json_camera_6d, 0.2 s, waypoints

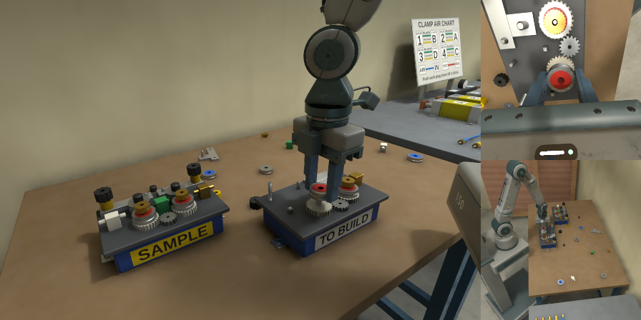R 142 50 478, 5 91 42, 50 34 -80, 39. Base. Camera 359, -5 -91 -42
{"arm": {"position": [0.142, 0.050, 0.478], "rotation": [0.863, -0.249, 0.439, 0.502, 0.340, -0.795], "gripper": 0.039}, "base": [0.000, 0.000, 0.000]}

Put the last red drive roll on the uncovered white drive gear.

{"arm": {"position": [0.143, 0.062, 0.484], "rotation": [0.863, -0.250, 0.439, 0.502, 0.341, -0.795], "gripper": 0.029}, "base": [0.000, 0.000, 0.000]}
